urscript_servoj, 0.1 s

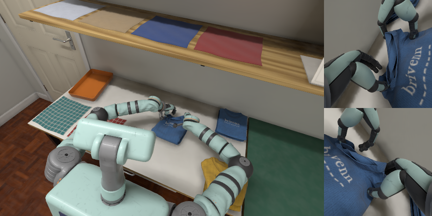R joints 86 50 -71 95 60 -67 82, 657 -91 831, 17 4 -99, 96 23 17, 29, tips 13 19 104, 18 61 105, 3 60 105. L joints 82 36 -58 79 68 -61 46, 676 14 833, 14 -10 -99, -83 54 -17, 33, tips 13 -15 104, 18 -61 105, 3 -61 106. Torso joints 145. Base. Camera 7 -157 1641, 64 22 -74, 38 -92 5
servoj([1.4986, 0.8733, -1.2398, 1.6514, 1.0486, -1.1772, 1.4335]) # right
rq_move(164) # right
set_thumb([0.013, 0.019, 0.104]) # right
set_index([0.018, 0.061, 0.105]) # right
set_middle([0.003, 0.060, 0.105]) # right
servoj([1.4253, 0.6318, -1.0048, 1.3839, 1.1848, -1.0595, 0.8020]) # left
rq_move(150) # left
set_thumb([0.013, -0.015, 0.104]) # left
set_index([0.018, -0.061, 0.105]) # left
set_middle([0.003, -0.061, 0.106]) # left
set_torso([0.145])
set_base([0.000, 0.000, 0.0000])

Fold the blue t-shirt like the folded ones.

servoj([1.5172, 0.8653, -1.2640, 1.6121, 1.0526, -1.1413, 1.4146]) # right
rq_move(162) # right
set_thumb([0.013, 0.018, 0.104]) # right
servoj([1.4359, 0.6087, -1.0046, 1.3277, 1.1949, -1.0385, 0.7615]) # left
rq_move(158) # left
set_thumb([0.013, -0.018, 0.104]) # left
set_middle([0.003, -0.062, 0.105]) # left
